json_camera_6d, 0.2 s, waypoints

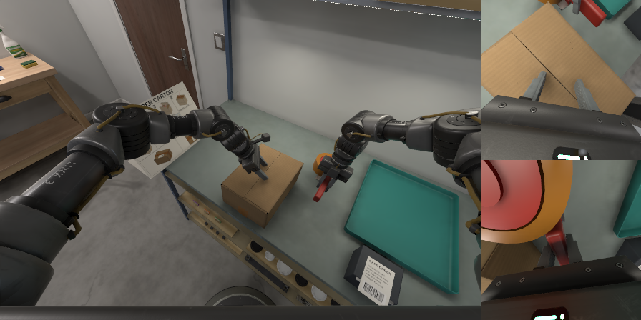R 336 109 752, -23 80 56, 80 49 -36, 22. L 94 40 721, 58 55 60, -4 76 -65, 56. Base. Head 0 49. Camera 1573, 0 -65 -76
{"right": {"position": [0.336, 0.109, 0.752], "rotation": [0.560, -0.361, 0.746, 0.795, 0.487, -0.362], "gripper": 0.022}, "left": {"position": [0.094, 0.040, 0.721], "rotation": [0.817, -0.348, -0.460, -0.044, 0.758, -0.651], "gripper": 0.056}, "base": [0.000, 0.000, 0.000], "head": [-0.001, 0.861]}

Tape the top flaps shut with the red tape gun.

{"right": {"position": [0.322, 0.069, 0.736], "rotation": [0.610, -0.251, 0.752, 0.652, 0.698, -0.297], "gripper": 0.000}, "left": {"position": [0.094, 0.044, 0.726], "rotation": [0.821, -0.344, -0.456, -0.045, 0.757, -0.652], "gripper": 0.056}, "base": [0.000, 0.000, 0.000], "head": [-0.002, 0.860]}
